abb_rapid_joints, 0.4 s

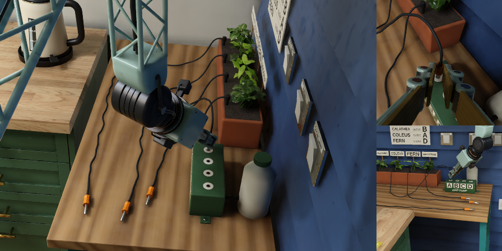R joints 35 34 142 0 -42 0, 621 -415 118, 59 -42 -69, -58 -82 0, 14. Torso joints 153. Camera -330 -349 843, 81 -2 -59, 3 -100 7
MoveAbsJ [35.1,33.7,142.0,0.0,-42.1,0.2], vmax, fine, tool0;
g_MoveTo 13.9;
Set_torso [153.1];

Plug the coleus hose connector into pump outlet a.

MoveAbsJ [35.1,35.9,142.0,-0.1,-43.9,0.3], vmax, fine, tool0;
g_MoveTo 0.0;
